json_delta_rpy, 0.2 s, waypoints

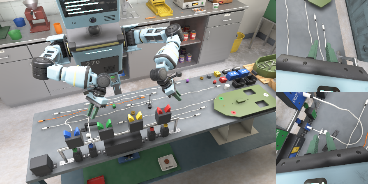R 555 -121 157, 36 -51 -78, -81 -59 1, 24. L 572 391 155, 21 58 -79, 94 -33 1, 24. Base. Camera 1263 -44 952, -70 19 -69, 28 96 -3

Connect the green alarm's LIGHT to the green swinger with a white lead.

{"right": {"position": {"x": -3.0, "y": 15.1, "z": -12.5}, "rotation": {"roll": 0.0, "pitch": 0.0, "yaw": -8.3}}, "left": {"position": {"x": 3.6, "y": 50.8, "z": -11.3}, "rotation": {"roll": 0.3, "pitch": 0.1, "yaw": 5.3}}}
